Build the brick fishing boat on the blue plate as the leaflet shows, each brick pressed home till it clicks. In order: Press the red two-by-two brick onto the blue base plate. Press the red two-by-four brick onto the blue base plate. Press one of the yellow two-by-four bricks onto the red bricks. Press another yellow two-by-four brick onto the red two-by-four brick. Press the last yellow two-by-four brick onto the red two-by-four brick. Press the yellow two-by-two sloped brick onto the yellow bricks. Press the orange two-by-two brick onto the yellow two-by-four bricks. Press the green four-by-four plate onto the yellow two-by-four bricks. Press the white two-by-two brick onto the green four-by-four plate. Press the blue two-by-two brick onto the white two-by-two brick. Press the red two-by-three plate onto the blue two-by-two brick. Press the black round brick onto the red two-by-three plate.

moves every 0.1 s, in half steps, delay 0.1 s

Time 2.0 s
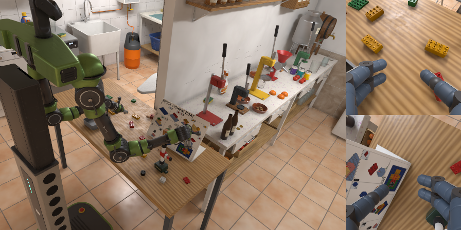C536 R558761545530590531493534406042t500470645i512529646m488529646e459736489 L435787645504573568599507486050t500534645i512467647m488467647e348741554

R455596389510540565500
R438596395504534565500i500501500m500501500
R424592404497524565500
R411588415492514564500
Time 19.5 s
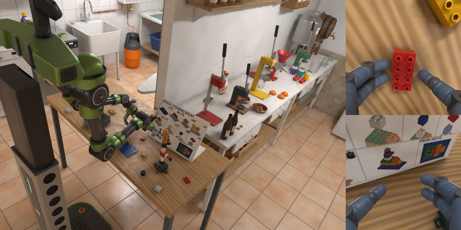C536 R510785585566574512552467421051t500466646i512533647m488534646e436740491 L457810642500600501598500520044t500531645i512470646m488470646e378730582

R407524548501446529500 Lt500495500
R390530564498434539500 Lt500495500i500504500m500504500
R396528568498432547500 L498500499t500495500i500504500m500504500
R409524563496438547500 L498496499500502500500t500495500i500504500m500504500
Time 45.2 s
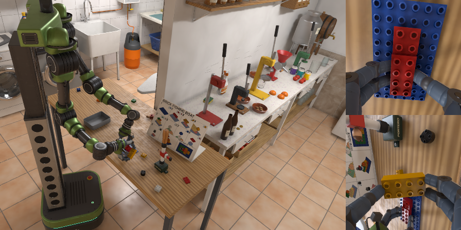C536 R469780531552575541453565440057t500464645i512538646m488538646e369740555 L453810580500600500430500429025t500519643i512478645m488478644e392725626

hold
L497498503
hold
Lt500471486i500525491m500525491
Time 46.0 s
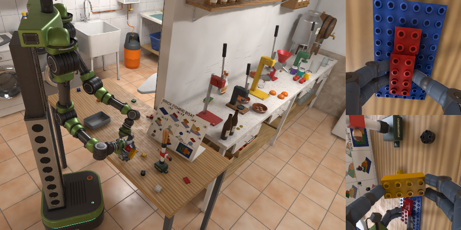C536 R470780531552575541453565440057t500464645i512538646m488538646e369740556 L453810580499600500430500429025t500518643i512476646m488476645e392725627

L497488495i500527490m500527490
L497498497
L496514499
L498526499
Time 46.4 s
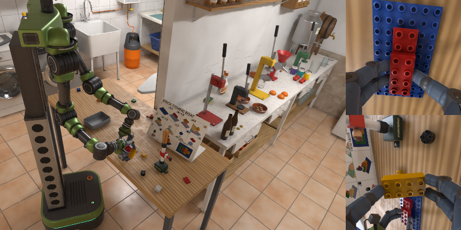C536 R470780531552575541453565440057t500464645i512538646m488538646e369740556 L453808579499600500430500429025t500519643i512477646m488477646e391725626

L498530501
L498532501
L497532503i500525491m500525491
hold
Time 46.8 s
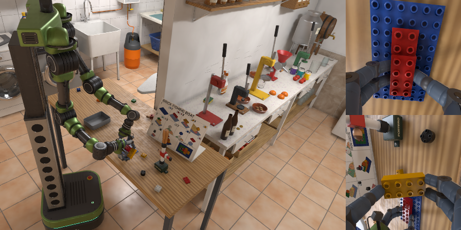C536 R469780532552575541453565440057t500464645i512538646m488538646e369739555 L453810579500600500430500429025t500519643i512477645m488478645e393724626

L497520503
L497510503
L497502503
L498498501
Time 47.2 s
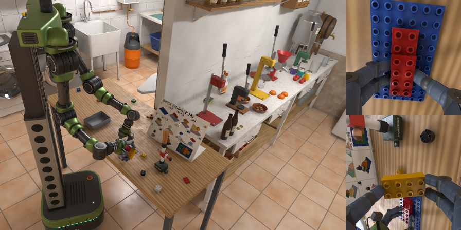C536 R469780531552575541453565440057t500464645i512538646m488538646e369740555 L453810579500600500430500429025t500519643i512477645m488478645e392724626

L498498501
L498498501
hold
hold
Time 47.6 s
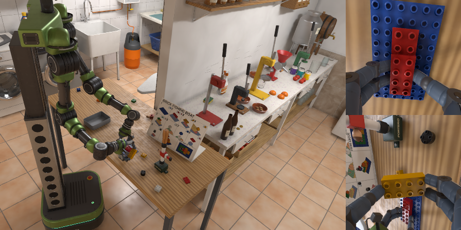C536 R470780531552575541453565440057t500464645i512538646m488538646e369740555 L453810579500600500430500429025t500519643i512477645m488477645e392725626

hold
L497492503
L497486503
L497488503
L498498501
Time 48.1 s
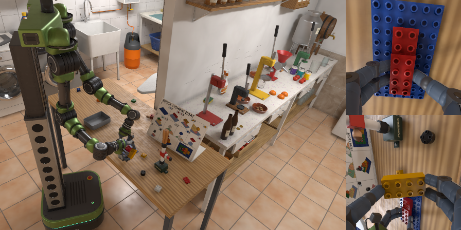C536 R470780531552575541453565440057t500464645i512538646m488538646e369740555 L453809579499600500430500429025t500519643i512477646m488477646e391725626

L498514501
L498524501
L498530501
L496530501
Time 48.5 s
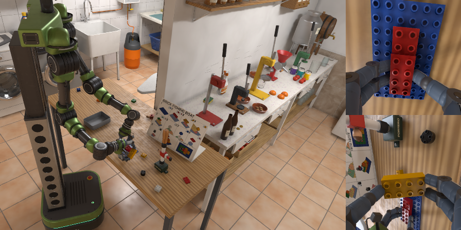C536 R470780531552575541453565440057t500464645i512538646m488538646e369740556 L453810579499600500430500429025t500519643i512477645m488477646e392725626

L495532503
L495528503
L495520503
L497510503
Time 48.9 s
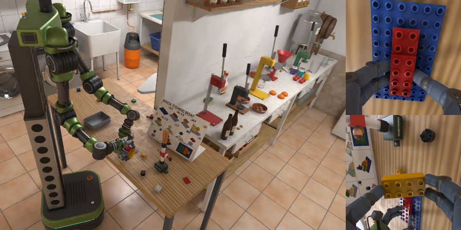C536 R469780532552575541453565440057t500464645i512538646m488538646e369739555 L453810579501600500430500429025t500519643i512477645m488477645e393724626

L495502503
L495496503
hold
hold
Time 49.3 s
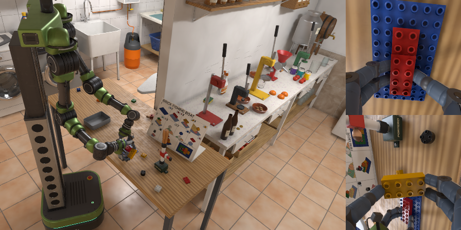C536 R470780531552575541453565440057t500464645i512538646m488538646e369740555 L453810579500600500430500429025t500519643i512477645m488477645e392725626

Rt500534489
hold
hold
hold
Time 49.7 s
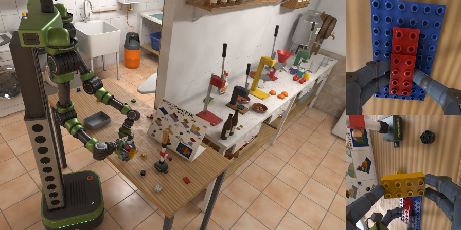C536 R470780531552575541453565440057t500464645i512538646m488538646e369740555 L453810580499600500430500429025t500519643i512477646m488477646e392725626

L498512501
L498526501
L498538501
L498546501
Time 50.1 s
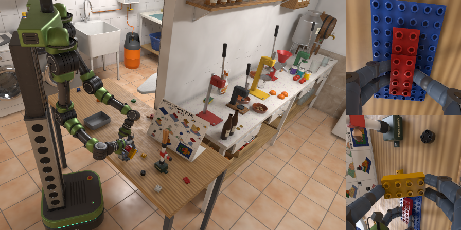C536 R469780532552575541453565440057t500464645i512538646m488538646e369740555 L453810580500600500430500429025t500519643i512477645m488477645e392724626

L498548501
R507502498500500500500 L497546503
L497534503
L497522503
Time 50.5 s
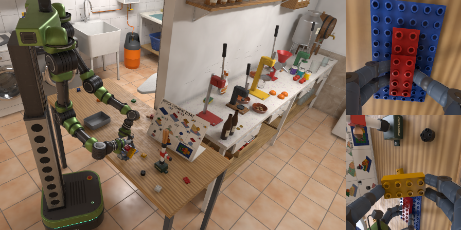C536 R468780532552575541454565440057t500464645i512538646m488538646e369739555 L453810579500600500430500429025t500519642i512477644m488477644e394723625

L497514503
L497506503
hold
L498506501
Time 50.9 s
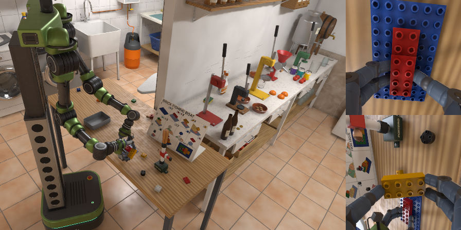C536 R470780531552575541453565440057t500464645i512538646m488538646e369740555 L453810580500600500430500429025t500519643i512477645m488477645e392725626

hold
L498506501
R498500501
hold
L498504501t500484494i500513497m500513497
L498500501t500499500i500501500m500501500
L498498501t500501500i500499500m500499500
L498498501t500502500i500497500m500497500
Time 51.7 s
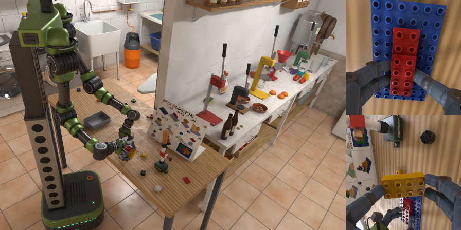C536 R470780531552575541453565440057t500464645i512538646m488538646e369740555 L453810580500600500430500429026t500520643i512477645m488477645e392725626

L498486501500498500500t500503500i500497500m500497500
L497466503496496499500
L503450511496488499500
L512448524494480498500t500504501i500498501m500498501
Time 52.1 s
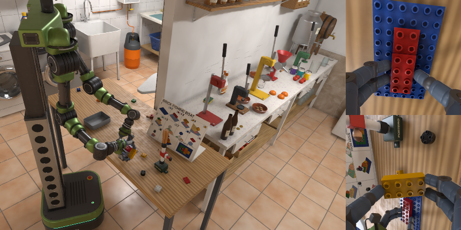C536 R470780531552575541453565440057t500464645i512538646m488538646e369740556 L453808580500600500430500428033t500524643i512474645m488474645e391726627

L519460532498476499500t500505501i500498501m500498501
L522482535502478501500i500498501m500498501
L518498527504484501500t500504501i500498500m500498500
L510504517504490499500i500498500
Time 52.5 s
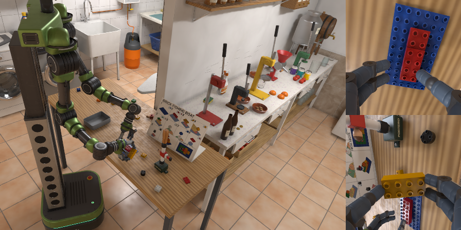C536 R469780531552575541453565440057t500464645i512538646m488538646e369740556 L456801584500600498439499420039t500528644i512472646m488472646e388728631

L502502507m500499500
hold
L498498501500500500500
hold
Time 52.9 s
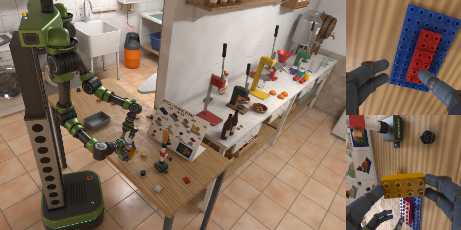C536 R470780531552575541453565440057t500464645i512538646m488538646e369740556 L458802586500600500443500418043t500531645i512470646m488471646e389728631

hold
L498506501
L498512501
L496518501
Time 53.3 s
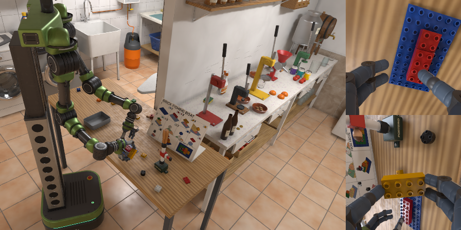C536 R470780531552575541453565440057t500464645i512538646m488538646e369740556 L458802586500600500443500418043t500531645i512470646m488471646e389728631

L498522501
L499530502
L501536504
L502540507t500501501
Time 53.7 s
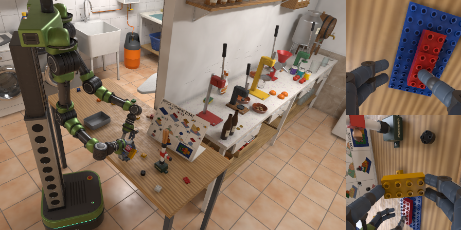C536 R470780531552575541453565440057t500464645i512538646m488538646e369740556 L458805586500600500443500418043t500530645i512470646m488471646e390727631

L502548509
L501544511
L500542508t500501503
L498530506
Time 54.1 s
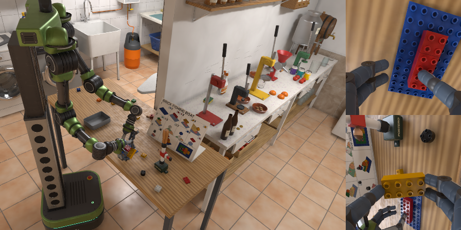C536 R468780532552575541454565440057t500464645i512538646m488538646e369739555 L458807586499600497442497418043t500530643i512470646m488471646e393725630

L497516503t500501504
L496498501
L494484498
L494484498t500501502
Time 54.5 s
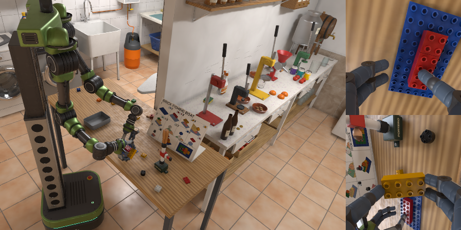C536 R469780531552575541454565440057t500464645i512538646m488538646e369740555 L458806586498600497442496418043t500531645i512470646m488471646e392726631

L494486498
Lt500500499
hold
Lt500499498
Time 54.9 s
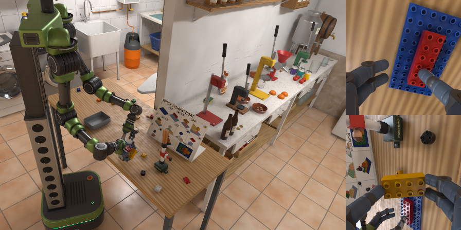C536 R470780531552575541453565440057t500464645i512538646m488538646e369740556 L458804586499600500443500418044t500532647i512470646m488471646e390727631

hold
Lt500507499i500492500m500492500
L498498499500502500500t500516500i500484500m500484500
L501488504497498497500t500519500i500481500m500481500
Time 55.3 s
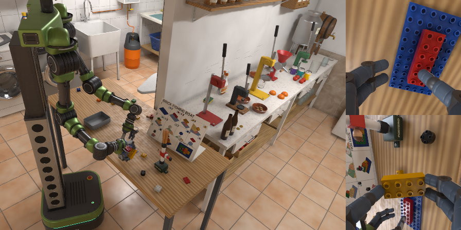C536 R470780531552575541453565440057t500464645i512538646m488538646e369740555 L458804586500600500443500418046t500532645i512469646m488469646e390727631

L507472512492492490500m500486500
L509468529481480478500i500493500
L505476553467466469500
L498486580458452464500
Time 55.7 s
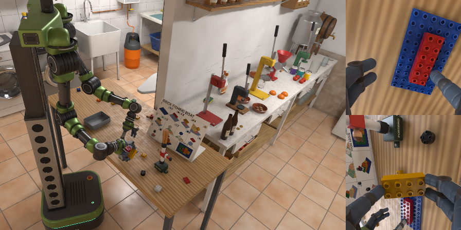C536 R470780531552575541453565440057t500464645i512538646m488538646e369740556 L459801587505600496446499416082t500550645i512451646m488451647e386730633

L494486604454442461500
L492482624458434462500
L493476639467428469500
L492474649475426477500
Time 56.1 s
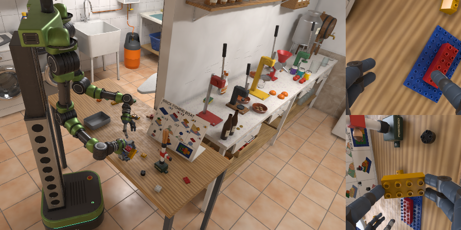C536 R470780532552575541453565440057t500464645i512538646m488538646e369740556 L460798602529593477473485405083t500551645i512451646m488451646e363739645

L493476653483424487500
L493478653487424495500
L493480653489424501500
L493482655490422508500
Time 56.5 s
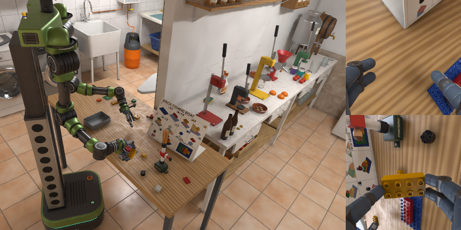C536 R469780531552575541453565440057t500464645i512538646m488538646e369740555 L459794627547587483513474404083t500551645i512451646m488451646e345741649

L493484655488422513500
L497492646486424515500
L501502632488428515500
L505518607491440512500
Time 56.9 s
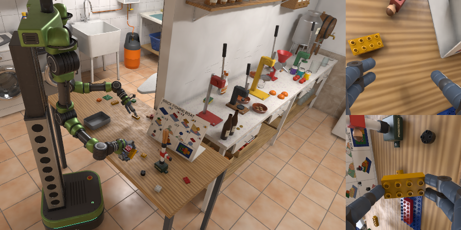C536 R470780532552575541453565440057t500464645i512538646m488538646e369740555 L459792653546589497554470421083t500551645i512451646m488451646e340741648

L505530578496456507500
L502532546501474504500
L500520523
hold
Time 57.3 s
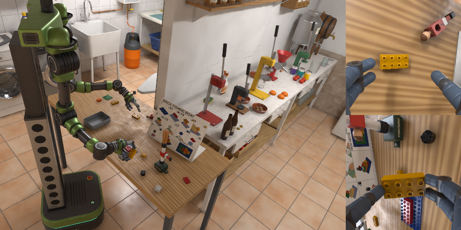C536 R470780532552575541453565440057t500464645i512538646m488538646e369740555 L459796668540591505575470441083t500551645i512451646m488451646e342741648

hold
L498500499
hold
Rt500533490i500469491m500469491 L498500499
hold
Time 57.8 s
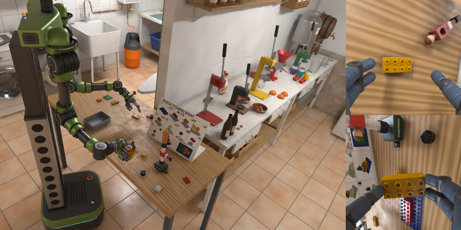C536 R470780532552575541453565440057t500464645i512538646m488538646e369740555 L460797669540592507576471442083t500551645i512451646m488451646e343741648

hold
L499500498
hold
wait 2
L504506499495500519500t500497500i500503500m500503500
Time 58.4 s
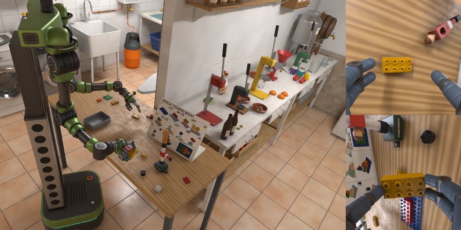C536 R470780532552575541453565440057t500463645i512537646m488537646e369740555 L460797669540592507576471442083t500551645i512451646m488451646e343741648

L511514499492498539500t500491500i500506500m500507500
L516530500489498559500t500497500i500503500m500503500
L518546501489498565500t500490500i500508500m500508500
L512556501491498551500t500502500i500499500m500499500
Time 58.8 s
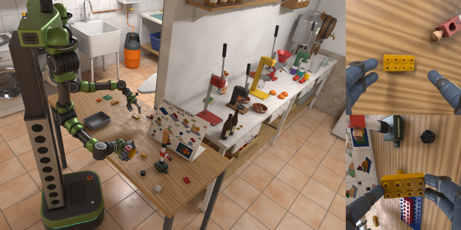C536 R469780531552575541453565440057t500463645i512537646m488537646e369740555 L461800669523597504581483443073t500545645i512455646m488455646e352741651

L504558501
L498542499
hold
hold
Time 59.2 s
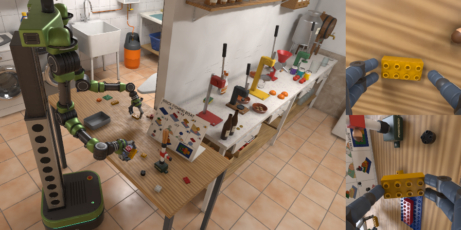C536 R470780532552575541453565440057t500463645i512537646m488537646e369740556 L462809669500600500583500444075t500546645i512454647m488455646e365738655

L498500499
hold
hold
hold
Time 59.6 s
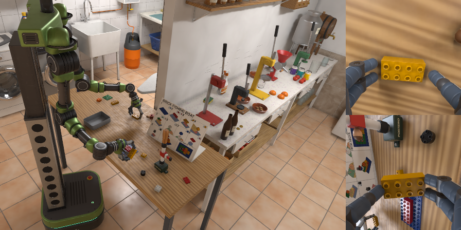C536 R469780531552575541453565440057t500463645i512537646m488537646e369740555 L462810669500600500583499444076t500547645i512454646m488454646e366738655

R503508530497496510500 L498500499500502500500t500496500i500504500m500504500
R505516561494492523500 Lt500495500i500505500m500505500
R503526600488492536500 L498500501t500495500i500505500m500505500
R494532625485496544500 L498500501t500495500i500505500m500505500
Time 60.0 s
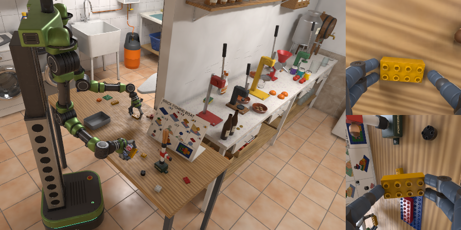C536 R470781534549577541452564439057t500463645i512537646m488537646e368740555 L462810669500600500583500444073t500545645i512455646m488456646e366738655

R476540639478502546500 Lt500495500i500505500m500505500
R459542640469506546500 L498496501502500501500t500495500i500505500m500505500
R449542625462506542500 L495478503503502497500t500499500i500505500m500505500
R450536605457504536500 L492458506506506491500t500493499
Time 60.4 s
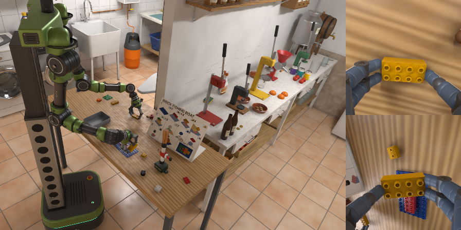C536 R467789557523592531438539432057t500463645i512537646m488537646e360738550 L462810669500600500583500444061t500540645i512461647m488461647e366738655

R461528579457504530500 L483456516519516476500t500479496i500515498m500515498
R473520557461506523500 L475464526533526459500t500466489i500524494m500524494
R483524535471506515500 L467458533544532449500t500464488i500528493m500528493
R489532518483506508500 L460444535549534447500t500464487i500530492m500530492
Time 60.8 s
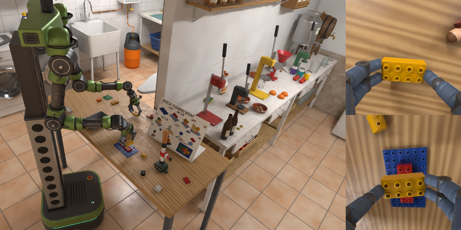C536 R460795572505600507431508428057t500463645i512537646m488537646e360739541 L461804672512599509578496437058t500537645i512462647m488462647e358740653

R492530506 L459430531550530451500t500465488i500531492m500531492
R496520501 L460426527547524456500
R498510499498500499500 L468430521538518464500
L474442514530512473500
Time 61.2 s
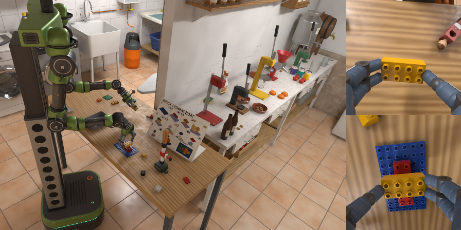C536 R459799574501600499429500429057t500463645i512537646m488537646e362739539 L456795677540587527565494424057t500536644i512462647m488462646e338741647

L483462508519508484500
L491482504510504492500
hold
hold
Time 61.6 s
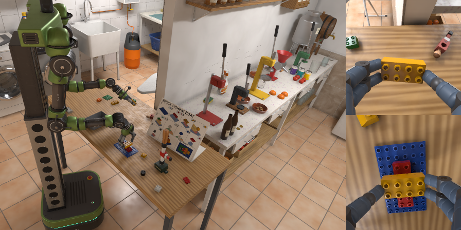C536 R459800574501600498429500429057t500463645i512537646m488537646e363739539 L452786680555575538558498419057t500536644i512462647m488462646e330740643

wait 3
R499500498
hold
R499500498
hold
hold
R498504499502498501500
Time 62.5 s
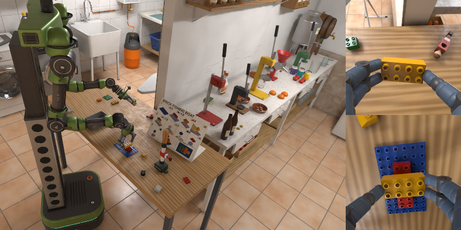C536 R459800574501600498429500429057t500463645i512537646m488537646e363739539 L452786680555574538558498419057t500536644i512462647m488462646e330740643

R498510501
R498512501
R498510501
R498508499
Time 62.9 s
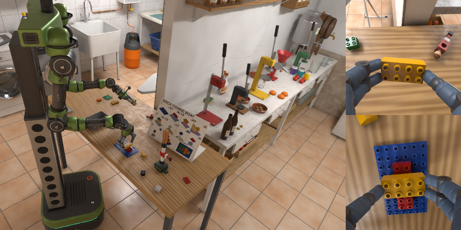C536 R459802574501600499430500429057t500463645i512537646m488537646e363739540 L452786680555574538558498419057t500536644i512462647m488462646e330740643

R498508499
R498514499
R498522499
R498528499
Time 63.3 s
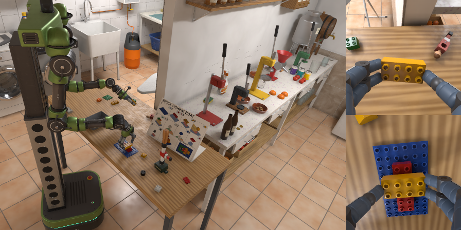C536 R459803574501600499430500429057t500464645i512537646m488537646e363739540 L452786680555574538558498419057t500536644i512462647m488462646e330740643

R498534499t500536487i500471493m500471493
R498534499
hold
R497518497
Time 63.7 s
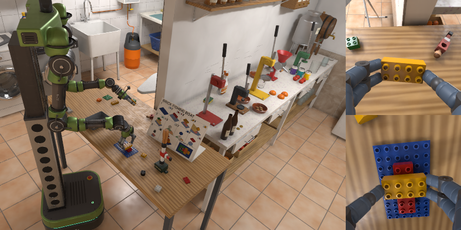C536 R459804574501600499430501429057t500465644i512538645m488538645e363739540 L451786680555574538558498419057t500536644i512462647m488462646e330740643

R497510497
R497504497
R497500497
hold
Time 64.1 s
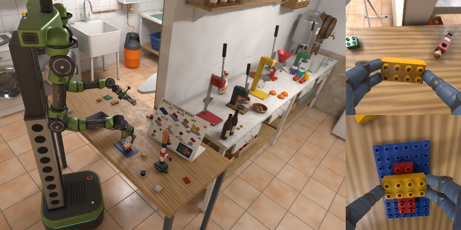C536 R459804574501600499430500429057t500465644i512539646m488539646e364739540 L452786680555574538558498419057t500536644i512462647m488462646e330740643

hold
hold
R496500499t500526493i500477496m500477496 L497502470504512501500
R498498499t500509498i500492499m500492499 L499506440505526503500
Rt500499500i500501500m500501500 L500508403507542506500
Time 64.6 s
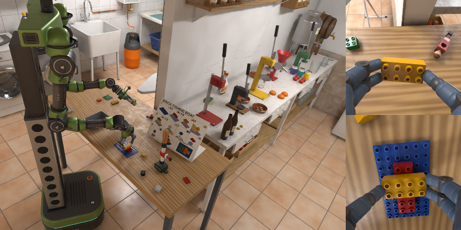C536 R459804574501600499430500429057t500465644i512539646m488539646e363739540 L452786679555574537557499418057t500536644i512462647m488462646e330740643

R500492500t500498500i500502500m500502500 L501510378509554506500
R501468498502496499500t500498500i500503500m500503500 L501510362508562508500
R503440497504492493500t500497500i500504500m500504500 L500510355506566508500
R509424488514484479500t500491500i500506500m500506500 L501508354504566509500
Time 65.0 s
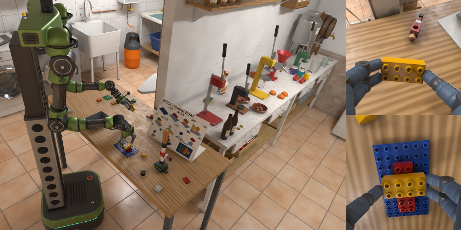C536 R459803574501600499430500428063t500462644i512541646m488541646e363739540 L453788660561575525532505405057t500536644i512462647m488462646e328740645

R516418479524478463500t500492501i500504501m500504501 L503510352503566511500
R528402464531470454500 L506510351501566513500
R542382451532466450500 L508510351502564517500
R555370438530460448500 L508508351501562521500
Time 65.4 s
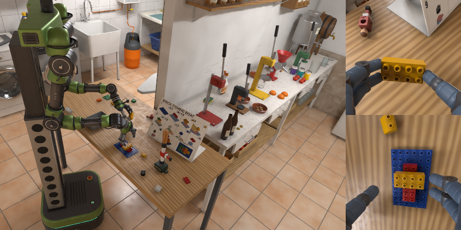C536 R462789571516598512441519422076t500454645i512546647m488546646e356738542 L453790635562578503495509401057t500536644i512462647m488462646e333740648

R562372429528458449500 L510508352503558528500
R561384423525456453500 L508508349505554534500
R555398423521460460500 L506506351512550542500
R544420433515464467500 L500504355520546551500
